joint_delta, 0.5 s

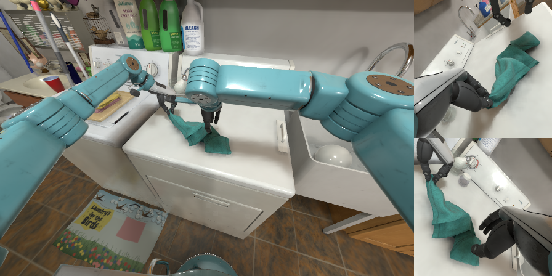R joints 102 5 -89 90 58 -97 97, 526 24 1039, -1 0 -100, 97 -25 -1, 37, tips 15 21 124, 21 73 125, 4 73 125. L joints 88 27 -68 43 99 -72 -51, 659 215 992, 0 0 -100, -48 88 0, 0, tips 18 -37 125, 21 -52 126, 6 -43 123. Torso joints 301. Base. Camera 151 7 1357, 69 6 -72, 8 -100 0

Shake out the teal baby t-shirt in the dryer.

R453363473330462495560501t500500500i500500500m500500500 L509475506447509471439500t501464481i497525487m499507496
